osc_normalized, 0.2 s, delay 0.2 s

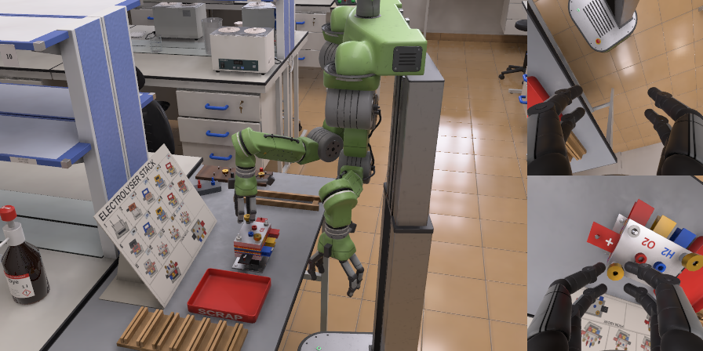R 386 27 123, 7 1 -100, -25 97 0, 26, tips 18 -21 147, 18 21 147, -18 20 147, -18 -21 147. L 113 347 131, 0 0 -100, -83 56 0, 93, tips 18 54 147, 18 -54 147, -18 -55 146, -18 55 147. Base. Camera 180 1517 1076, 8 -88 -48, -100 -8 -4

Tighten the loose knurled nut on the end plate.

[-0.019, 0.016, 0.002, 0.000, 0.000, 0.707, 0.59, 0.000, 0.000, 0.000, 0.000, 0.000, 0.000, 0.000, 0.000, 0.000, 0.000, 0.000, 0.000, 0.000, 0.000, 0.000, 0.000, 0.000, 0.000, -0.47, 0.000, 0.000, 0.000, 0.000, 0.000, 0.000, 0.000, 0.000, 0.000, 0.000, 0.000, 0.000, 0.000, 0.000, 0.000]
